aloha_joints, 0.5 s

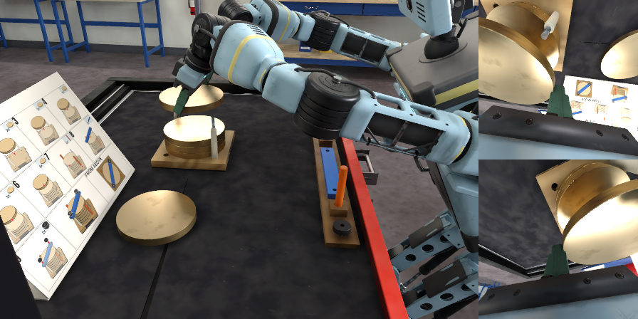R joints 136 7 -90 53 81 -85 50, 709 -78 174, 46 -5 -89, 9 100 -2, 0. L joints 133 12 -84 53 79 -84 36, 726 109 174, 46 -4 -89, 7 100 0, 0. Torso joints 388. Base. Camera 440 938 528, 14 -85 -50, -99 -16 -1
[2.315, 0.213, -1.460, 0.920, 1.384, -1.459, 0.637, 0.00, 2.372, 0.130, -1.569, 0.931, 1.407, -1.492, 0.880, 0.00, 0.388, 0.000, 0.000, 0.000]

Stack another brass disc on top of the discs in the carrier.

[2.321, 0.213, -1.432, 0.962, 1.410, -1.437, 0.646, 0.00, 2.380, 0.125, -1.546, 0.961, 1.421, -1.465, 0.897, 0.00, 0.389, 0.000, 0.000, 0.000]
